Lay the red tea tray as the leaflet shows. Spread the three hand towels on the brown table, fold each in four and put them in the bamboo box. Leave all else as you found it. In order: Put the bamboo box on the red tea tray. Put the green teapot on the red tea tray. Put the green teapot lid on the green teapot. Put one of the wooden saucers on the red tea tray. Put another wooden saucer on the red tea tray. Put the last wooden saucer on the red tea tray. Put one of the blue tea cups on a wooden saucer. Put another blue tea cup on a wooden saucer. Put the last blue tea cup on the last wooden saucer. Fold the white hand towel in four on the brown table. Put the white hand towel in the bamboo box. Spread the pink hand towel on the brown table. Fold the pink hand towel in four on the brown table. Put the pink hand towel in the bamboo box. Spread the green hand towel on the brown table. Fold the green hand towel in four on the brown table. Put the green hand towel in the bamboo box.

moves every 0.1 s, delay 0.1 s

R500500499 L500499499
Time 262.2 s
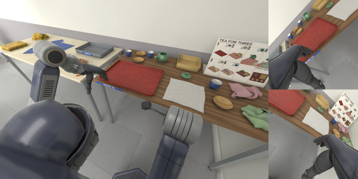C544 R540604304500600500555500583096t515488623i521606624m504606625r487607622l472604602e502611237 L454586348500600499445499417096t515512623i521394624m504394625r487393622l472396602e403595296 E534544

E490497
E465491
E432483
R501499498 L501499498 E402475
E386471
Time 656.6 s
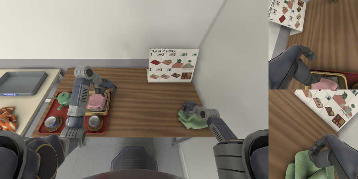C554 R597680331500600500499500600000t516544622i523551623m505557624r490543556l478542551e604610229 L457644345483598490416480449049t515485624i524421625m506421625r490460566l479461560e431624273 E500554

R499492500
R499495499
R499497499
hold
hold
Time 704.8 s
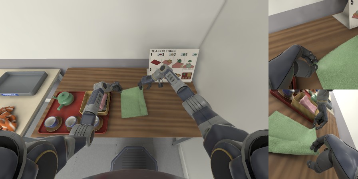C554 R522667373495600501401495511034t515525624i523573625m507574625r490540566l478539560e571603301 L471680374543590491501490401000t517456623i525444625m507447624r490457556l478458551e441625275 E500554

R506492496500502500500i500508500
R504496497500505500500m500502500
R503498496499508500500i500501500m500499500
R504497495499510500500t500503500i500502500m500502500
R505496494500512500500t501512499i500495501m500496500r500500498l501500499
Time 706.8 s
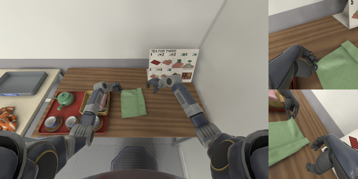C554 R533658364494600500442497581046t515516624i523578626m507578625r490540566l479539560e583619274 L471680375543590491501490401000t517456623i525444625m507447624r490457556l478458551e441625275 E500554

R506496494499514500500
R505496494499514499500
R505496494499513499500
R505496495499513500500i500501500
R505496494499513500500
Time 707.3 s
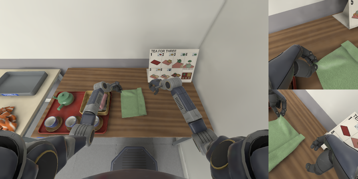C554 R536656361494600500464498593048t514515624i523578626m507579625r490540566l479539560e580623269 L471680375543590491501490401000t517456623i525444625m507447624r490457556l478458551e441625275 E500554

R505496494500512500500
R505496495500511500500
R504497495499509500500t501499500m500501500
R502498496499507500500e501500501
R502499497500505499500
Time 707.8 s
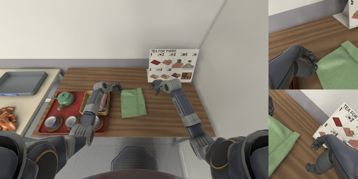C554 R539655359494600499484500599049t515515624i523579626m507579625r490540566l479539560e577626265 L471680375543590491501490401000t517456623i525444625m507447624r490457556l478458551e441625275 E500554

hold
R500499499500500500500
hold
hold
R496501498t500499500i500501500m500501500
R493503497t500497500i500503500m500502500
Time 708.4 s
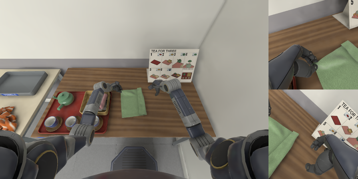C554 R539655359494600500487500599050t515515624i523579626m507579625r490540566l479539560e577626264 L471680375543590491501490401000t517456623i525444625m507447624r490457556l478458551e441625275 E500554

R488505496
R485507496500500499500t500496500i500504500m500503500
R482508495m500503500
R481509494501501499500t500497500i500503500m500504500
R480509494t500497500i500502500
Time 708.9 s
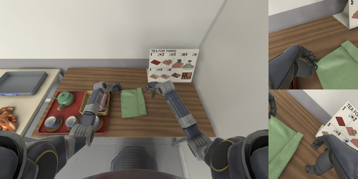C554 R532658357495600500488500599058t515510624i524584626m507583625r490540566l479539560e574626264 L471680375543590491501490401000t517456623i525444625m507447624r490457556l478458551e441625275 E500554

R480509494500500499500t500496500i500503500m500503500
R481509494500500499500i500503500m500503500
R481510494t500497500i500503500m500503500
R480510495501500499500t500497500i500503500m500503500
R480509494t500497500i500503500m500503500
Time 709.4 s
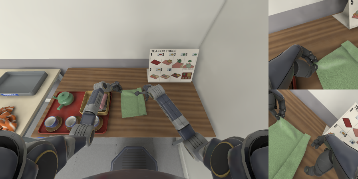C554 R522663355497600500488500599066t515506624i524587626m507588625r490540566l479539560e571627265 L471680375543590491501490401000t517456623i525444625m507447624r490457556l478458551e441625275 E500554

R480509494t500496500i500504500m500503500
R481509494500500499500m500503500
R481509495t500496500i500503500m500504500
R481509495501501499500t500497500i500503500e497497509
R481509495t500496500i500503500m500503500
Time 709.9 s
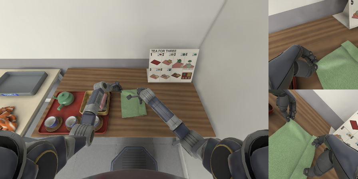C554 R510669352499600501488499599077t515501624i524593626m507593625r490540566l479539560e568627267 L471680375543590491501490401000t517456623i525444625m507447624r490457556l478458551e441625275 E500554

R483510495t500497500i500503499m500503500
R486512495500500499500
R489514496i500502500
R493517497
R497519498
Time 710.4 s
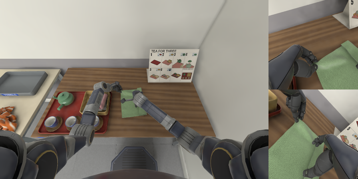C554 R502676350500600501489499599084t515497624i524597625m507596625r490540566l479539560e565627271 L471680375543590491501490401000t517456623i525444625m507447624r490457556l478458551e441625275 E500554

R499518498
R500515499
R501510499
R500506499
R500503499
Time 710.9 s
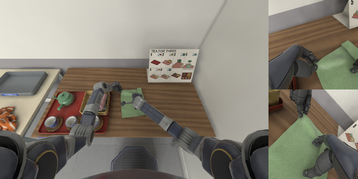C554 R502684350500600501489499599085t515497624i524597625m507596625r490540566l479539560e564627270 L471680375543590491501490401000t517456623i525444625m507447624r490457556l478458551e441625275 E500554

hold
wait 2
R502500499
R505500499
R507500499501500501500
R509500500
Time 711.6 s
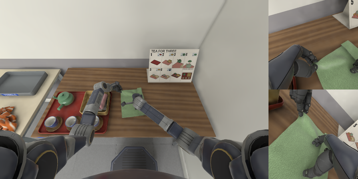C554 R503685350500600501489499599085t515497624i524597625m507596625r490540566l479539560e564627269 L471680375543590491501490401000t517456623i525444625m507447624r490457556l478458551e441625275 E500554

R511500499
R512500500
R512500500
R512499499e505501496
R512499499
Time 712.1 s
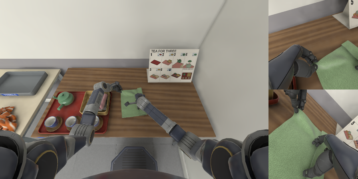C554 R508686350499600502489498599085t515497624i524597625m507596625r490540566l479539560e565628265 L471680375543590491501490401000t517456623i525444625m507447624r490457556l478458551e441625275 E500554

R513500500
R512500500
R512499500
R512499499
R512500499
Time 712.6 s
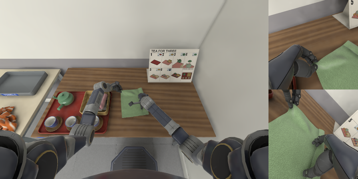C554 R515685351499600502489498599085t515497624i524597625m507596625r490540566l479539560e567629261 L471680375543590491501490401000t517456623i525444625m507447624r490457556l478458551e441625275 E500554

R512500500
R512499500
R512499500
R512499500
R512499500
